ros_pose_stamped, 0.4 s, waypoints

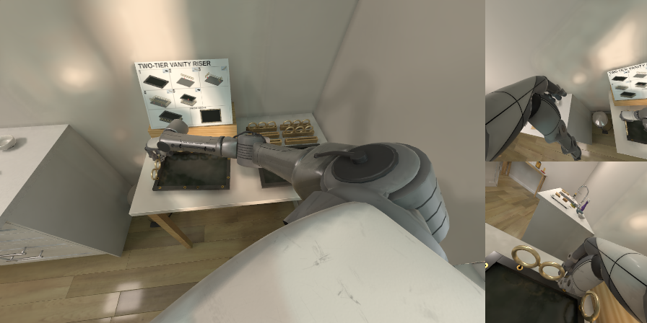R 784 -47 948, 12 11 -99, 68 72 17, 1, tips 17 39 134, 25 57 135, 6 56 135, -11 51 131. L 667 133 1705, 0 0 -100, -100 0 0, 104, tips 9 10 133, 25 -112 135, 7 -113 135, -11 -113 131. Base. Head -38 52. Camera 117 -45 1622, 48 -37 -79, -61 -79 0
right_pose: {position: {x: 0.7842, y: -0.0474, z: 0.9483}, orientation: {x: 0.370, y: 0.925, z: 0.075, w: 0.036}}
right_gripper: {position: 0.0015}
right_thumb: {thumb_x: 0.0166, thumb_y: 0.0386, thumb_z: 0.1340}
right_index: {index_x: 0.0246, index_y: 0.0569, index_z: 0.1352}
right_middle: {middle_x: 0.0064, middle_y: 0.0557, middle_z: 0.1350}
right_ring: {ring_x: -0.0110, ring_y: 0.0513, ring_z: 0.1314}
left_pose: {position: {x: 0.6670, y: 0.1334, z: 1.7051}, orientation: {x: 0.707, y: -0.707, z: -0.001, w: 0.001}}
left_gripper: {position: 0.1037}
left_thumb: {thumb_x: 0.0088, thumb_y: 0.0100, thumb_z: 0.1331}
left_index: {index_x: 0.0249, index_y: -0.1125, index_z: 0.1348}
left_middle: {middle_x: 0.0065, middle_y: -0.1126, middle_z: 0.1353}
left_ring: {ring_x: -0.0113, ring_y: -0.1133, ring_z: 0.1313}
base: {forward: 0.0000, left: 0.0000, turn_left: 0.000}
head: {pan: -0.657, tilt: 0.915}

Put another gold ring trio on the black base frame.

right_pose: {position: {x: 0.7847, y: -0.0475, z: 0.9533}, orientation: {x: 0.370, y: 0.925, z: 0.075, w: 0.036}}
right_gripper: {position: 0.0000}
right_thumb: {thumb_x: 0.0126, thumb_y: 0.0506, thumb_z: 0.1300}
right_index: {index_x: 0.0234, index_y: 0.0508, index_z: 0.1335}
right_middle: {middle_x: 0.0062, middle_y: 0.0491, middle_z: 0.1314}
right_ring: {ring_x: -0.0110, ring_y: 0.0517, ring_z: 0.1313}
left_pose: {position: {x: 0.6669, y: 0.1338, z: 1.7052}, orientation: {x: 0.707, y: -0.707, z: -0.001, w: 0.000}}
base: {forward: 0.0002, left: 0.0002, turn_left: 0.000}
head: {pan: -0.651, tilt: 0.907}
